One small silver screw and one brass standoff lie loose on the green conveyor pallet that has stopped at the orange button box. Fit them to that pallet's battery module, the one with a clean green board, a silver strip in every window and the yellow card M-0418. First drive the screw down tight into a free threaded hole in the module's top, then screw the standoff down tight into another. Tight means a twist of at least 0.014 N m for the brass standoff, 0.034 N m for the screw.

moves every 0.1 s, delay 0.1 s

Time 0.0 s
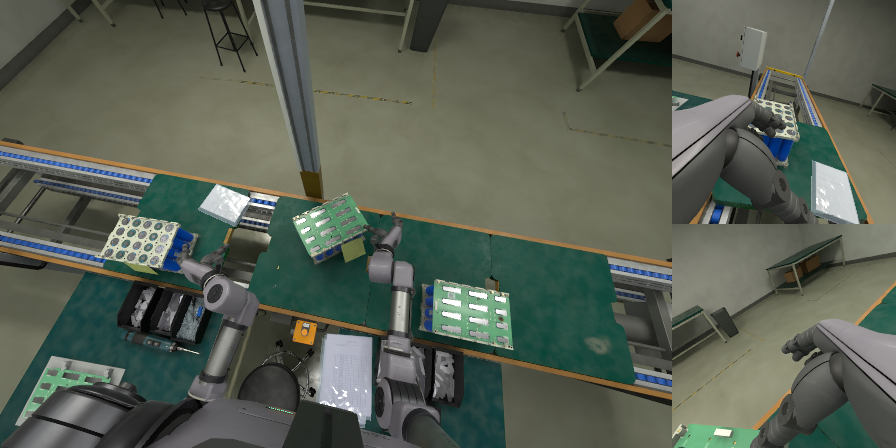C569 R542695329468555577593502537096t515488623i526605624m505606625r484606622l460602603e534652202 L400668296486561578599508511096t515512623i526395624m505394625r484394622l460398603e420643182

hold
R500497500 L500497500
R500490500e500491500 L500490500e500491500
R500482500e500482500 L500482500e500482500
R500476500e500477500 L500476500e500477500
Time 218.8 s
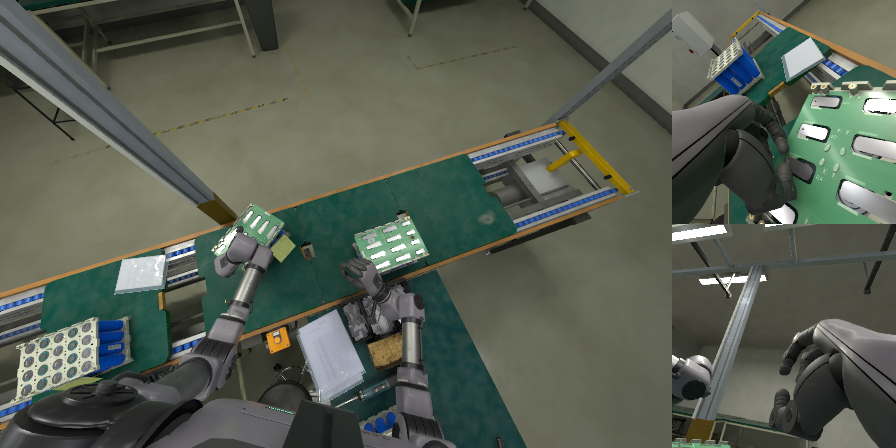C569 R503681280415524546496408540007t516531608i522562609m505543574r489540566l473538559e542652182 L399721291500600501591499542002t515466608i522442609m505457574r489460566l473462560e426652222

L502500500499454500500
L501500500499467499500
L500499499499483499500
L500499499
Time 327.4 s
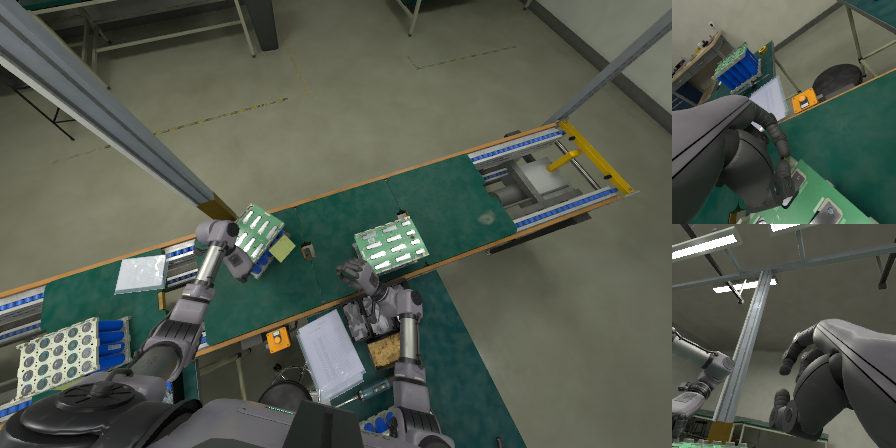C569 R499681278410524537492408539007t516531608i522562609m505543574r489540566l473538559e541652185 L412718283500600500444500583000t515463608i521446610m505455563r488458556l472460551e406645230

Lt500504500
Lt500502500m500501504r500501504l500501503
Lt501500500m500500506r500501505l501502505
L500500500500492500500m500500506r500501505l501502506
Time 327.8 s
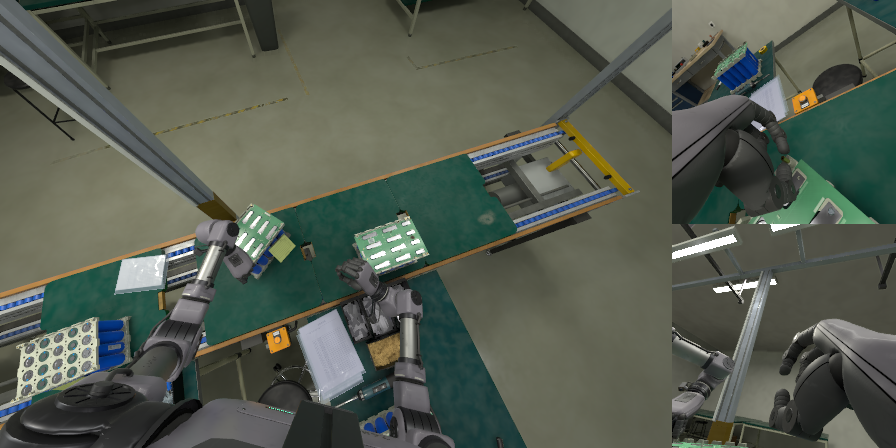C569 R499681278410524537492408539007t516531608i522562609m505543574r489540566l473538559e541652185 L412718283500600500444500583003t515467608i522441610m505456564r488458557l472460552e406645230

L500500501500477500500i500500499m500500506r500501505
L498500501500463500500m500501505r500501505l500500503
L498500501500451500500l500500502
L499500501500445500500m500500502
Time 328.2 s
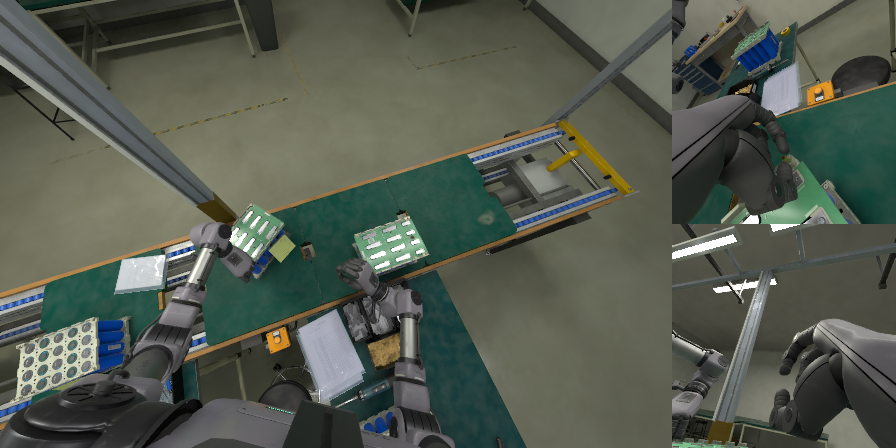C569 R499681278410524537492408539007t516531608i522562609m505543574r489540566l473538559e541652185 L412718283500600500423500564003t516466608i522441609m505456572r489460564l473462558e400643227

L499499501501444499500r500500501
L498499501501443499500
L498500500501444499500
L499500500501445499500
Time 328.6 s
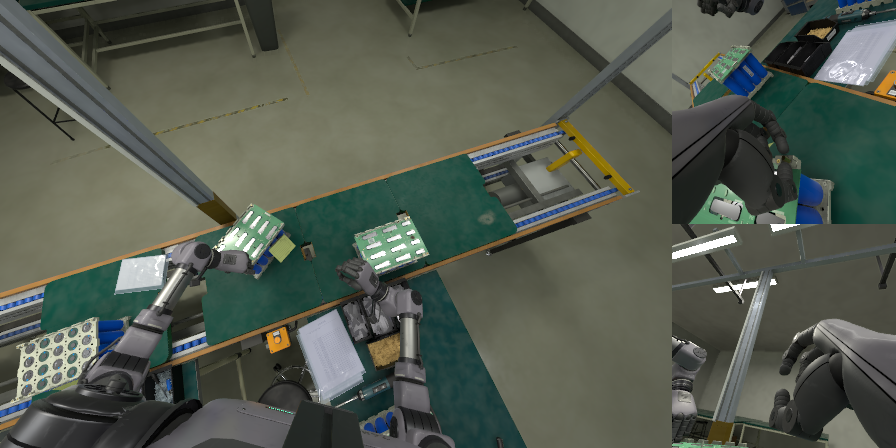C569 R499681278410524537492408539007t516531608i522562609m505543574r489540566l473538559e541652185 L411718284499600499400499491003t516466608i522441609m505456574r489460566l473462559e385634213

L499500499501445500500
L499500499502447500500
L499500499502447500500
L500499499501448500500
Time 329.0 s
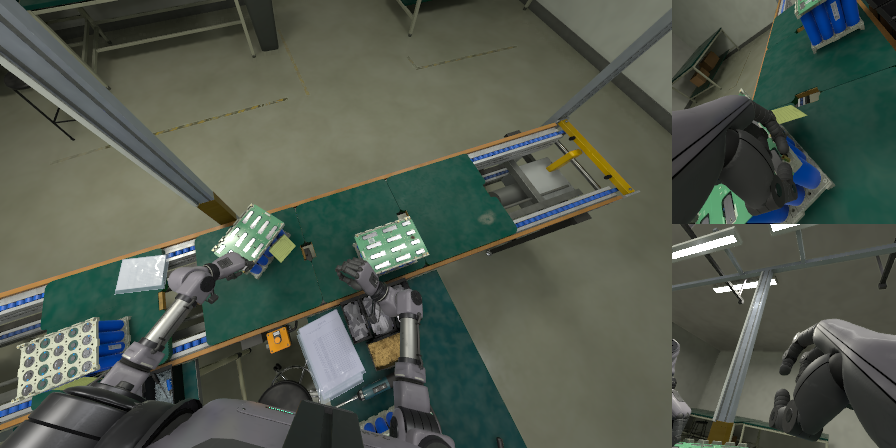C569 R499681278410524537492408539007t516531608i522562609m505543574r489540566l473538559e541652185 L410718283500600499435499424003t516466608i522441609m505456574r489460566l473462559e385632196

L500499500501449501500
L500500499501449501500
L500501499501447501500
L500500499501445501500
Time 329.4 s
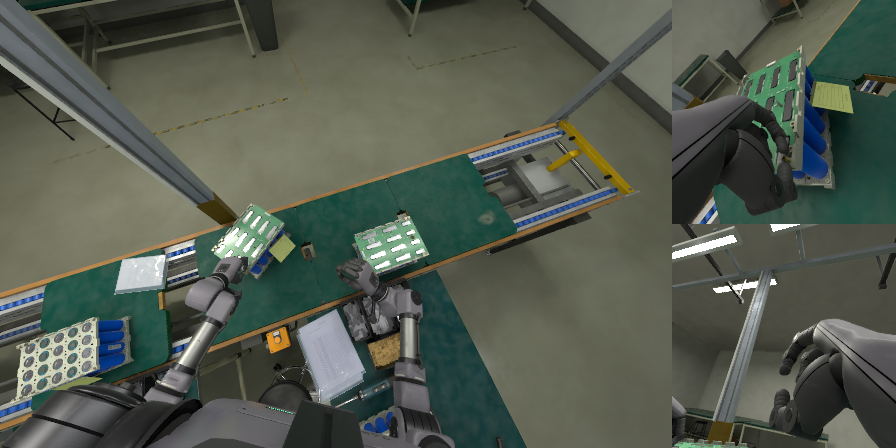C569 R499681278410524537492408539007t516531608i522562609m505543574r489540566l473538559e541652185 L410718283501600499502499400003t516466608i522441609m505456574r489460566l473462559e403639184

L500500499501443502500
L501499499500442502500
L501499499500443501500
L501499499500443501500
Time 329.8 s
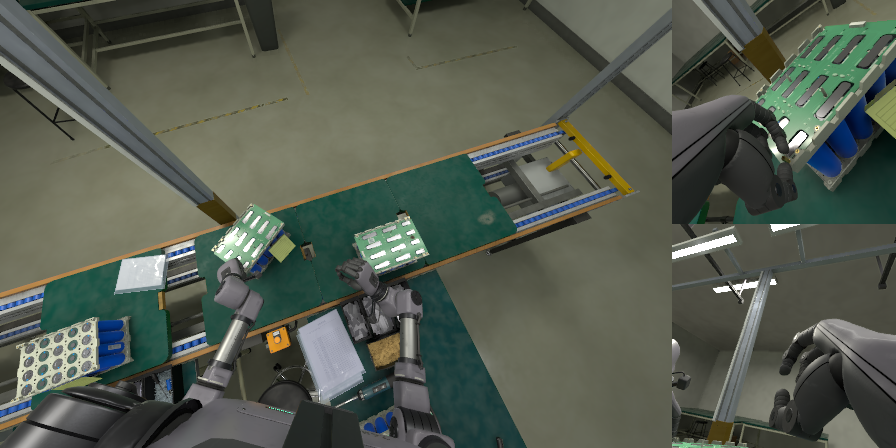C569 R499681278410524537492408539007t516531608i522562609m505543574r489540566l473538559e541652185 L410718282501600500571499430003t516466608i522441609m505456574r489460566l473462559e422646186

L501500499499444501500
L502500500499443501500
L502500500499444501500
L502499500499445501500t500499500i500501500
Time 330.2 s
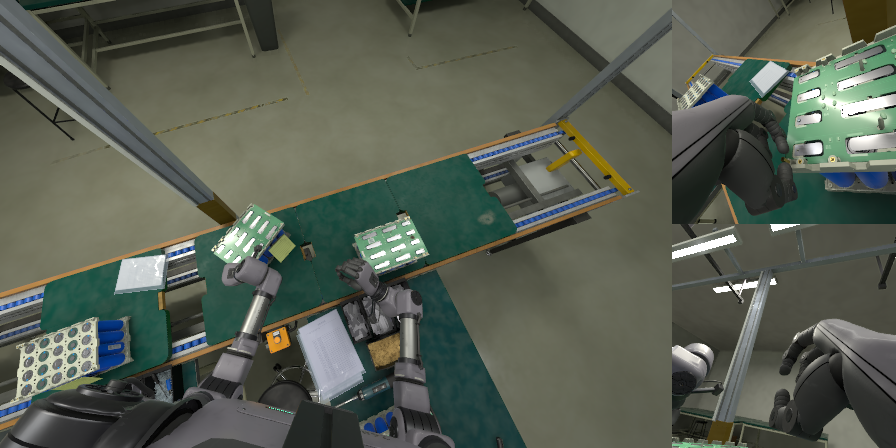C569 R499681278410524537492408539007t516531608i522562609m505543574r489540566l473538559e541652185 L410718282501600501600499502003t516466608i522441609m505456574r489460566l473462559e433652202

L502499500499450501500t500495500i500505500
L501499500498458500500
L501499500498475500500i500505500
Lt500502500i500505500
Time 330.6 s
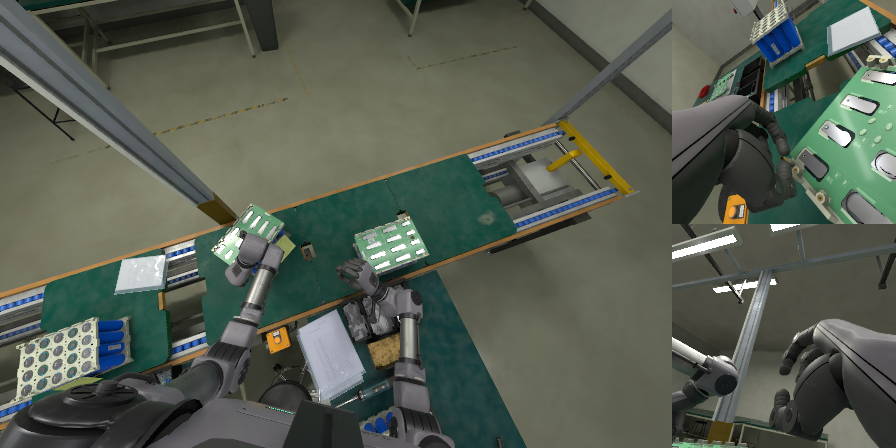C569 R499681278410524537492408539007t516531608i522562609m505543574r489540566l473538559e541652185 L411718282500600501575499566000t515463608i522445609m505456574r489460566l473462559e433653219

Lt500501500i500501500
Lt501498498i500502498m500500499r500500499
L500500500t501494498i500503497m500500497r500500497l500500498
Lt501493497i500505497
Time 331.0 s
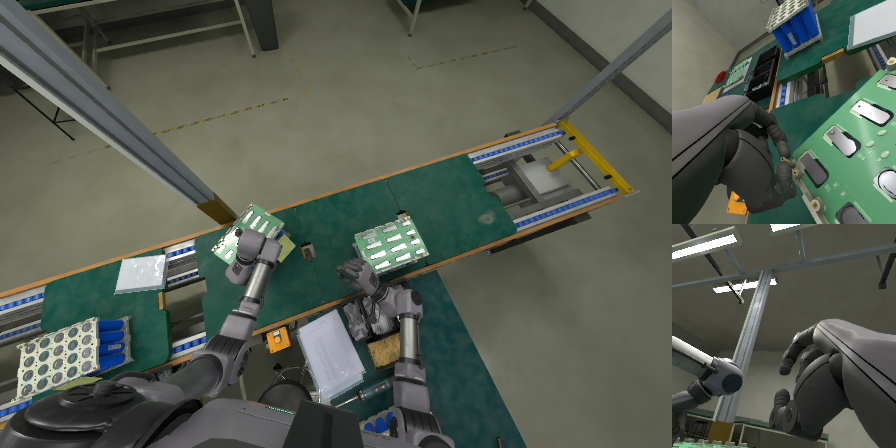C569 R499681278410524537492408539007t516531608i522562609m505543574r489540566l473538559e541652185 L411718282500600500570500572000t515464608i521447609m505456574r489460566l473462559e433652221

L500500500500502500500m500500497r500500497l500500497
L499500500500515500500i500506497m500500497r500500497
L499500500500530500500t501495498i500505497m500500497l500500498
L499500499500544500500t501497499i500503498m500500497r500500497l500500498
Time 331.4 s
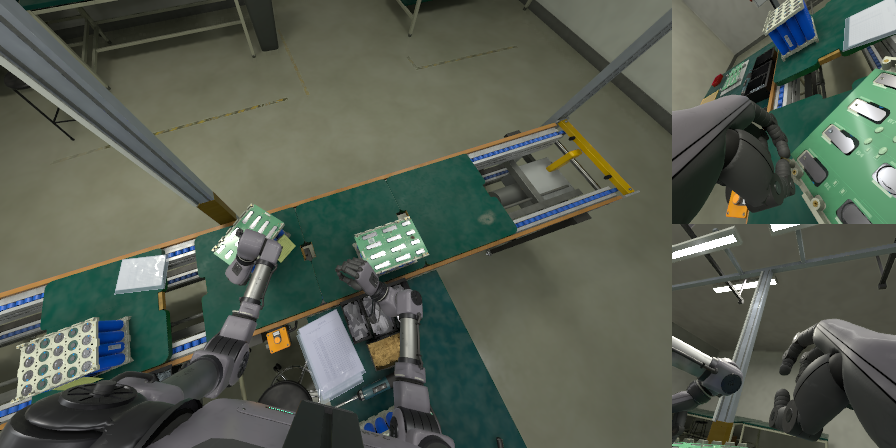C569 R499681278410524537492408539007t516531608i522562609m505543574r489540566l473538559e541652185 L411718282500600500575500566000t515462608i521448609m505456570r489460562l473462556e433653219

L498500500500552500500m500500497l500500498
L498500500501556500500t502496498i500504498m500500497r500499497l500499498
L498500500501556500500t502495498m500500497l500499498
L498500501501556500500t502494497i500505497r500499498l500499498
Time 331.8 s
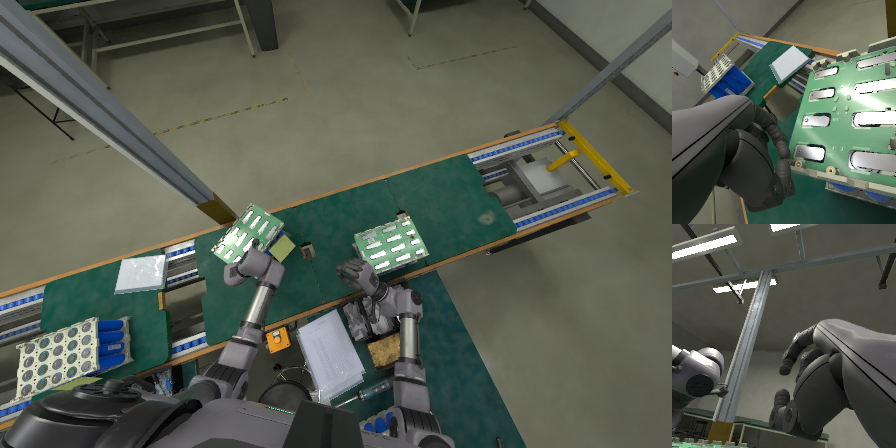C569 R499681278410524537492408539007t516531608i522562609m505543574r489540566l473538559e541652185 L410718282500600499600500504000t515462608i521448609m505456566r489460559l473462554e434652203

L498500501501556500500t501494497m500499498r500499498
L499500501501556500500l500499499
L499499501500557499500r500499499l500499499
L499499502500556499500
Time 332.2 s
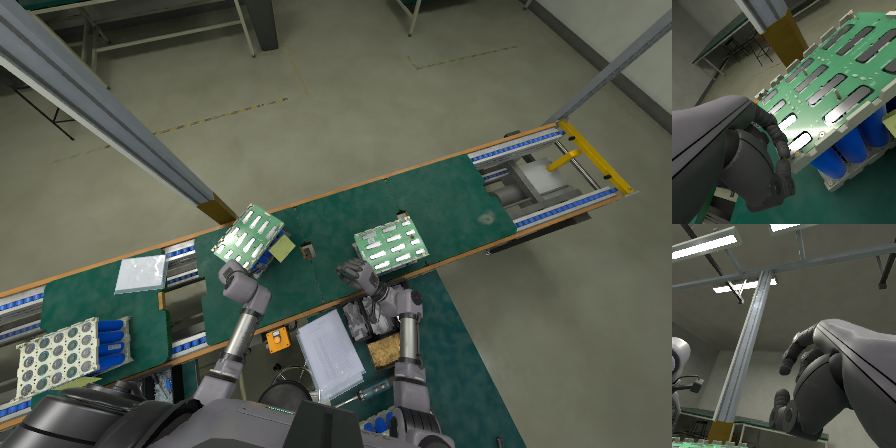C569 R499681278410524537492408539007t516531608i522562609m505543574r489540566l473538559e541652185 L410718282499600500573500431000t515462608i521448609m505455563r488458556l472461552e423647187

L499500502501556499500
L500500502501555499500
L500499501500552499500
L500499501500550499500
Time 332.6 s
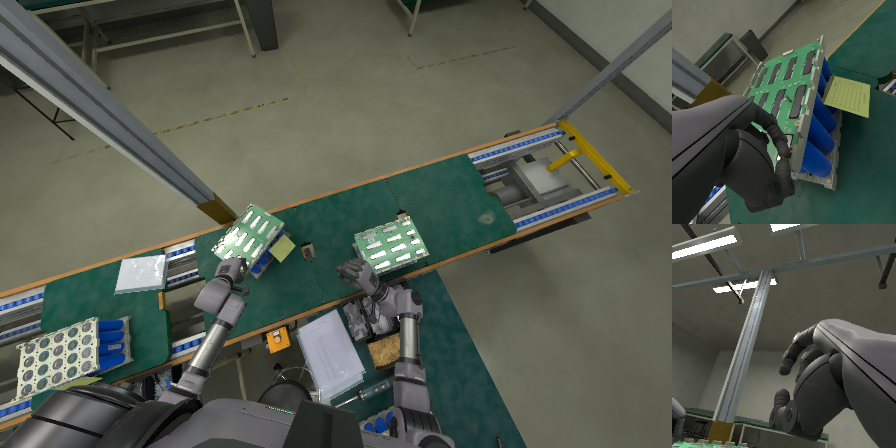C569 R499681278410524537492408539007t516531608i522562609m505543574r489540566l473538559e541652185 L410718283499600500503500400000t515462608i521448609m505455563r488458556l472460551e405640184

L500499501500549499500
L501500501500551499500
L501500501499552499500
L501499501499555499500
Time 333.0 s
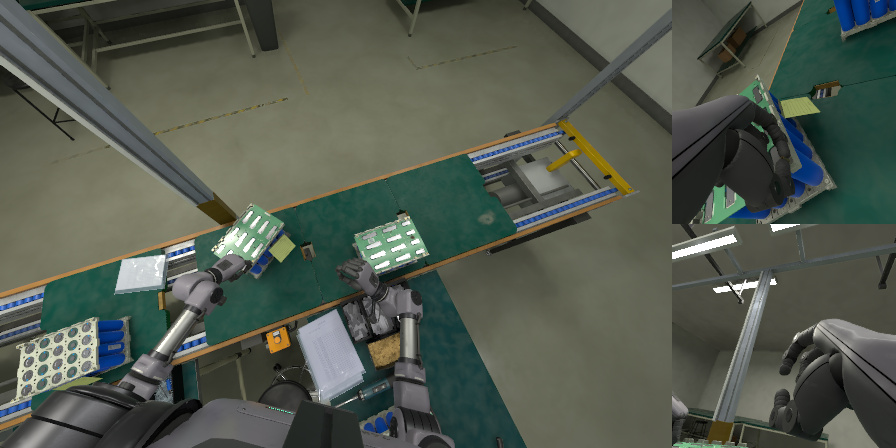C569 R499681278410524537492408539007t516531608i522562609m505543574r489540566l473538559e541652185 L410718283499600501438500421000t515462607i521447609m505455563r488458556l472460551e387633194

L501499500499556499500
L502499500499556499500
L502499500499556499500
L501499500499557499500
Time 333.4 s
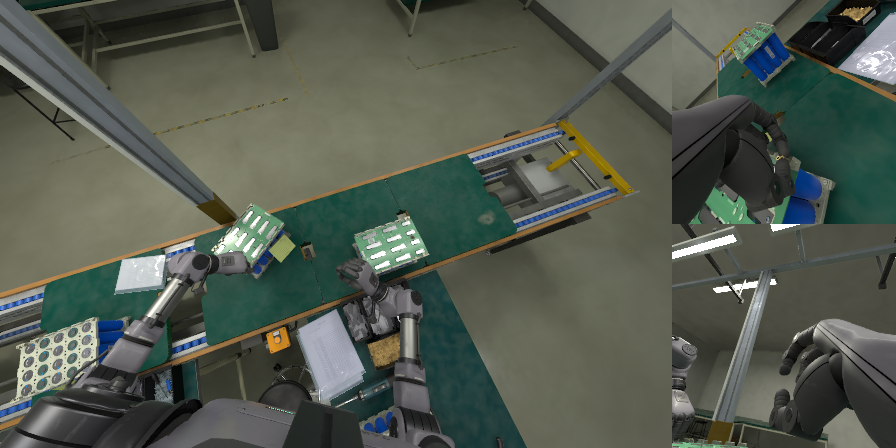C569 R499681278410524537492408539007t516531608i522562609m505543574r489540566l473538559e541652185 L411718283499600501401499487000t515462607i521447609m505455563r488458556l472460551e384634211

L501499499499557500500
L501499499498554500500
L501499499498548501500
L501499499499535501500t501497499i500504498
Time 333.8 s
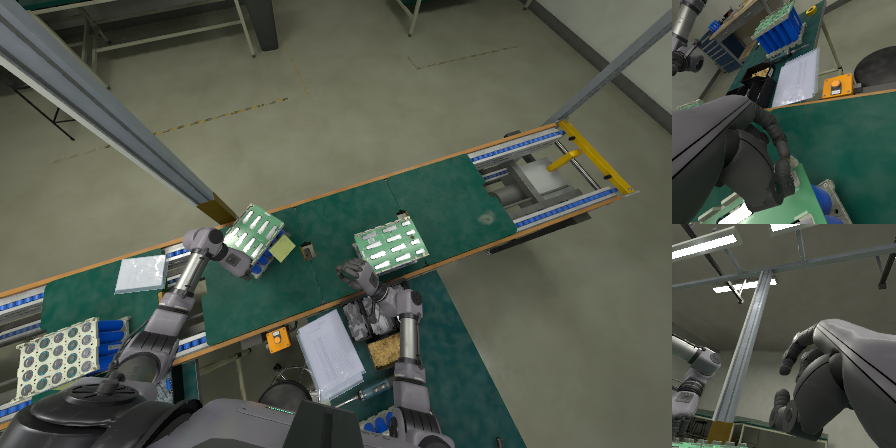C569 R499681278410524537492408539007t516531608i522562609m505543574r489540566l473538559e541652185 L411718283501600501421500561000t515462607i521447609m505455563r488458556l472460551e398642226

L501499500499519501500t500499500i500501500
L500499500t500501500i500499500
hold
Lt500501499i500499499
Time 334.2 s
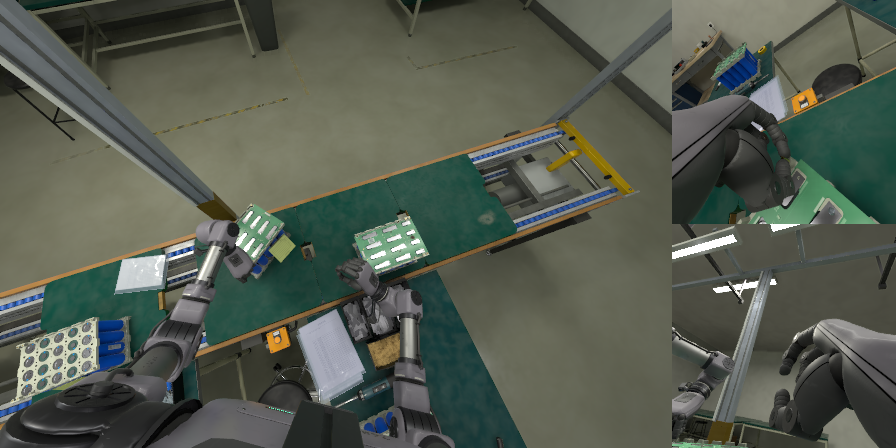C569 R499681278410524537492408539007t516531608i522562609m505543574r489540566l473538559e541652185 L412718283500600500444500583000t515462608i521447609m505455563r488458556l472460551e407646230

Lt500501500i500498500
Lt500503499i500496500
Lt500503500i500497500
Li500497500m500501503r500501502l500501502
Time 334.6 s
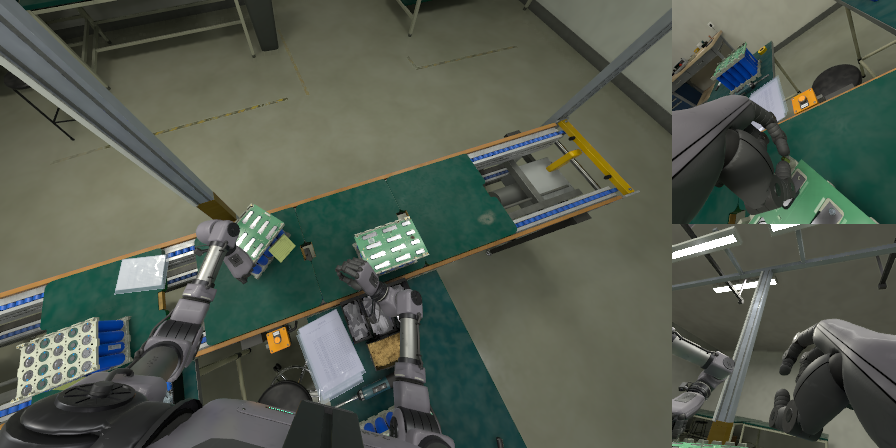C569 R499681278410524537492408539007t516531608i522562609m505543574r489540566l473538559e541652185 L412718283500600500444500583001t515465607i522443609m505455563r488458556l472460551e407646230

Lt500500501m500501506r500501505l500501504
L500500500500493500500t501500501m500500506r500501506l501502505
L500500501500478500500m500500506r500501506l500501505
L498500501500463500500m500500505r500501505l500501504
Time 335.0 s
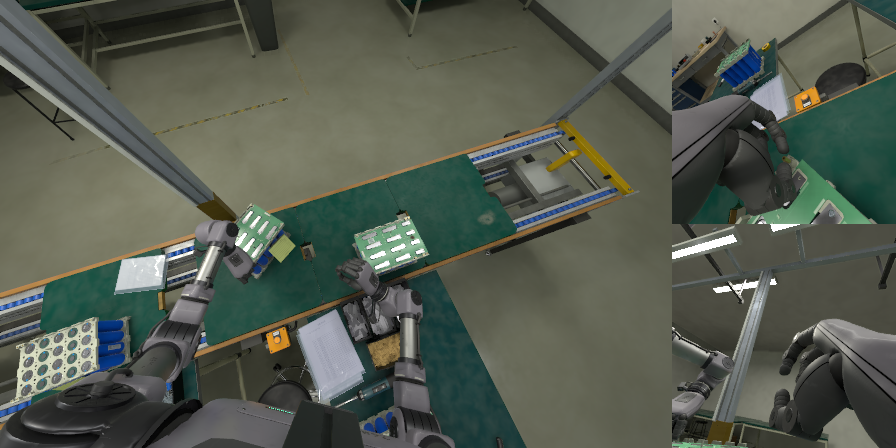C569 R499681278410524537492408539007t516531608i522562609m505543574r489540566l473538559e541652185 L412718283500600500438500579002t515466608i522441609m505456569r488459561l473462555e406645230

L498500501501453500500r500501504l500500503
L498500501501446499500m500500502
L499500501500444499500m500500501
L498500501500443499500
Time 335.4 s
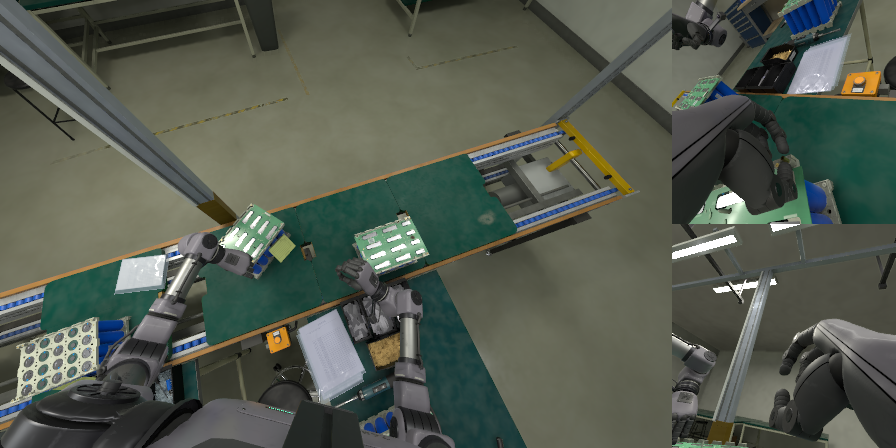C569 R499681278410524537492408539007t516531608i522562609m505543574r489540566l473538559e541652185 L411718283499600500403499522002t516466608i522441609m505456574r489460566l473462559e392639221

L499500500501444499500
L498500499501444499500
L498500500501446500500
L499499500502446500500
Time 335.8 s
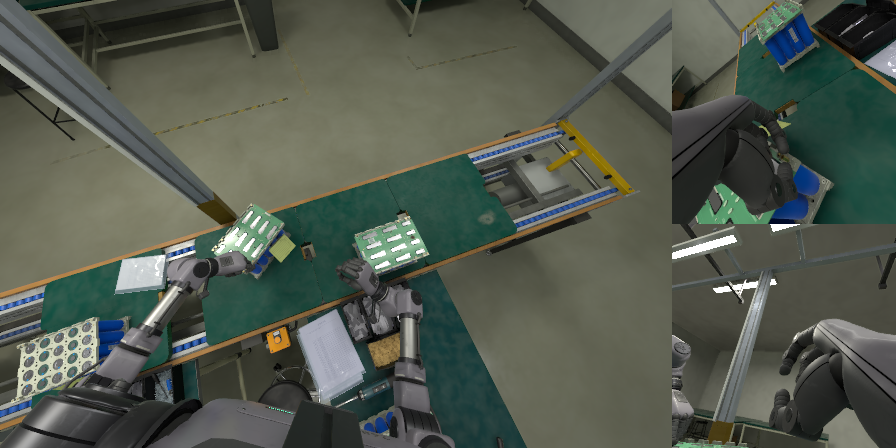C569 R499681278410524537492408539007t516531608i522562609m505543574r489540566l473538559e541652185 L410718283500600498415499447002t516466608i522441609m505456574r489460566l473462559e382631205

L500499500502449500500
L500499499502449500500
L500500499501450501500
L500500498501449501500
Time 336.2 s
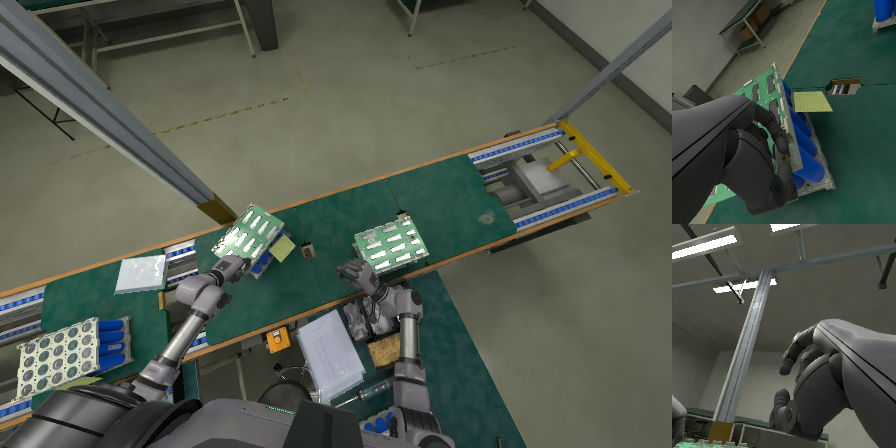C569 R499681278410524537492408539007t516531608i522562609m505543574r489540566l473538559e541652185 L410718283501600499471499404002t516466608i522441609m505456574r489460566l473462559e392635189

L500500499501447501500
L500500499501445501500
L500500499500444501500
L501500499500442502500
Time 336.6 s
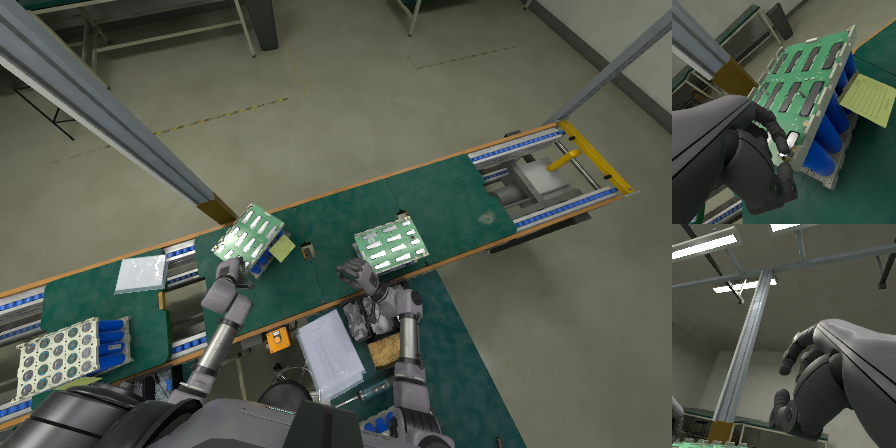C569 R499681278410524537492408539007t516531608i522562609m505543574r489540566l473538559e541652185 L410718282501600500544499410002t516466608i522441609m505456574r489460566l473462559e412642183

L501500500500443502500
L501500499500443501500
L501499499500443501500
L502499499499443501500
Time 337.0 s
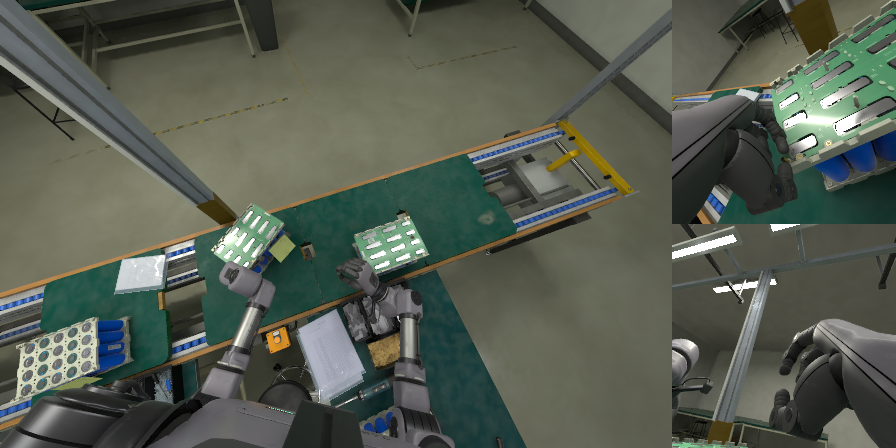C569 R499681278410524537492408539007t516531608i522562609m505543574r489540566l473538559e541652185 L410718282501600501595499469002t516466608i522441609m505456574r489460566l473462559e429649192

L502500500499444501500
L502500500499443501500
L501499500499449501500
L502498500498457500500
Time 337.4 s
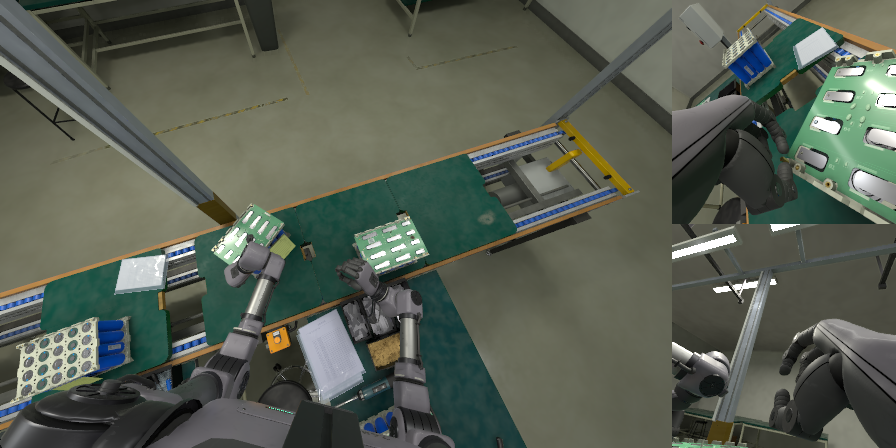C569 R499681278410524537492408539007t516531608i522562609m505543574r489540566l473538559e541652185 L411718282500600501589499545002t516466608i522441609m505456574r489460566l473462559e434653211

L501499500498471500500
hold
L500500499499497500500
hold
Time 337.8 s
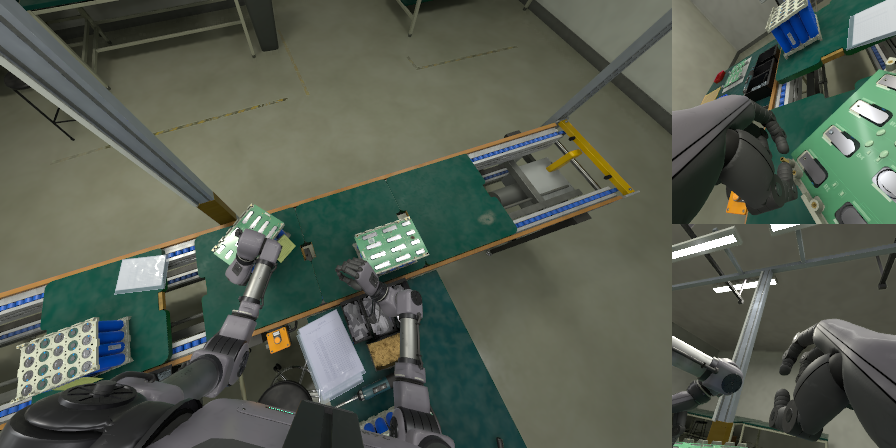C569 R499681278410524537492408539007t516531608i522562609m505543574r489540566l473538559e541652185 L411718282500600500570500572002t516466608i522441609m505456574r489460566l473462559e433653221

Lt500499500
Lt500496500i500504500
Lt500495500
Li500504500
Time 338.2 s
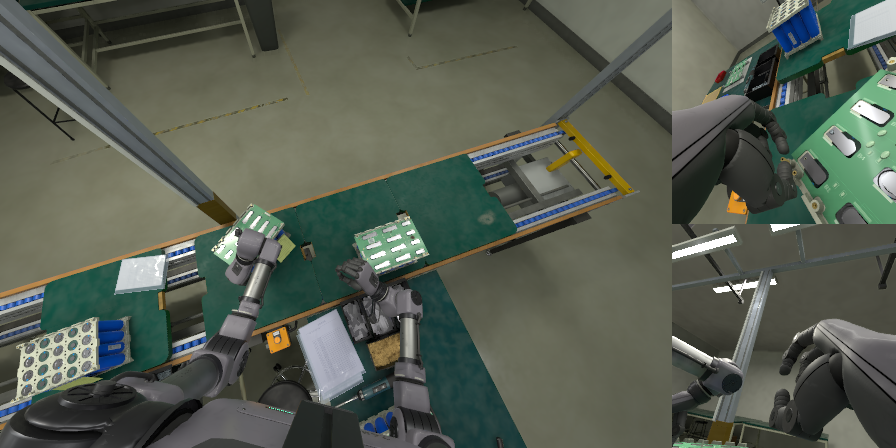C569 R499681278410524537492408539007t516531608i522562609m505543574r489540566l473538559e541652185 L411718282500600500569500572000t516464608i522443609m505456574r489460566l473462559e432652221

Lt500501500i500504501
Li500504500
Lt500500499i500501500
Lt500496498i500501498r500500499
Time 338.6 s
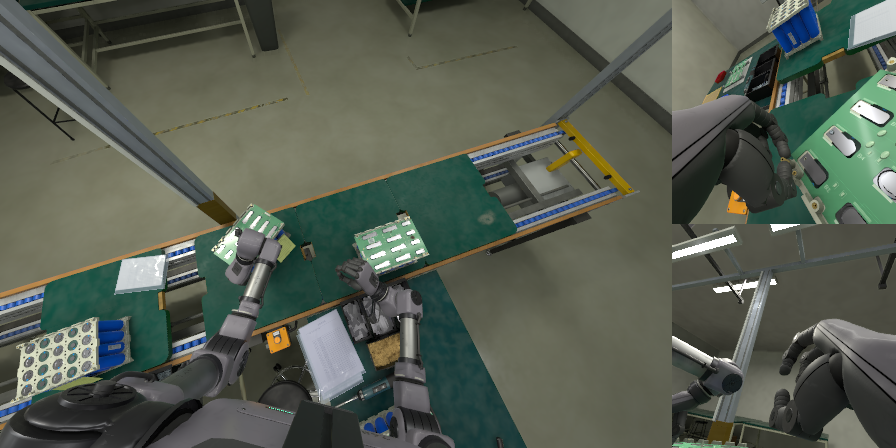C569 R499681278410524537492408539007t516531608i522562609m505543574r489540566l473538559e541652185 L411718282500600500569501572000t515465609i521447610m505456574r489460566l473462559e433652221

Lt501495498i500501498m500500497r500500497l500500497
Li500501499
Li500502499m500500497r500500497
Lt500497499m500500497r500500497l500500498
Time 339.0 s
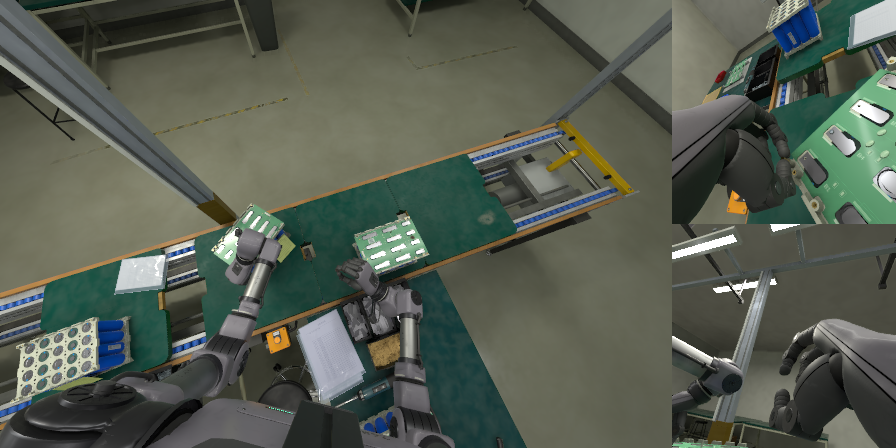C569 R499681278410524537492408539007t516531608i522562609m505543574r489540566l473538559e541652185 L411718282500600500569500572000t516463608i521447609m505456571r489460563l473462557e433652221

Lm500500497l500499498
L500500500500501500500m500500497r500499498
L500500500500512500500t501496499m500500497r500499498l500499498
L499500499500528500500i500503499
